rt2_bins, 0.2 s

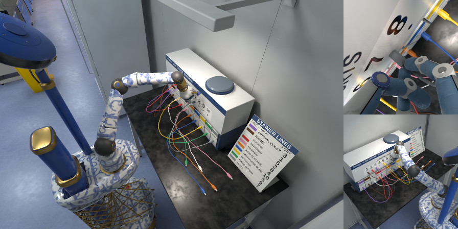R 655 60 1060, 44 3 -90, -90 -4 -44, 19, tips 0 28 102, 10 10 146, -5 10 144. Base. Camera 114 -739 1892, 31 64 -70, 88 -47 -3

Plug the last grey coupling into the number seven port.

0 125 128 126 128 128 128 228 128 128 128 128 128 128 128 128 128 128 128 128
